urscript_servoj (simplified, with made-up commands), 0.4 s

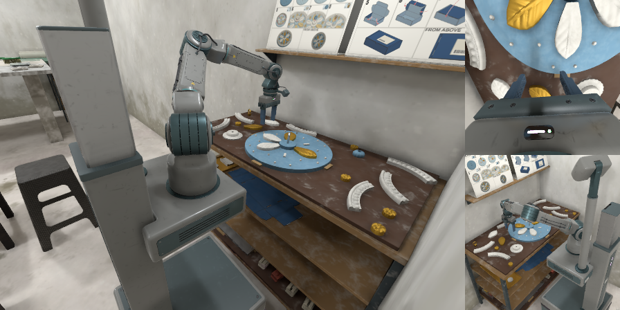R joints -61 57 -70 93 55 71 64, 578 179 90, 0 -2 -100, -99 -11 0, 71. Torso joints 403. Base. Camera -199 -502 458, 55 68 -49, 78 -62 2
servoj([-1.0683, 1.0035, -1.2151, 1.6184, 0.9628, 1.2361, 1.1231])
rq_move(91)
set_torso([0.403])
set_base([0.000, 0.000, 0.0000])

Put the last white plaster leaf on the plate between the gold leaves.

servoj([-0.7525, 1.0749, -1.0031, 1.2142, 1.1420, 1.4060, 1.1112])
set_torso([0.402])
set_base([0.000, 0.000, 0.0001])
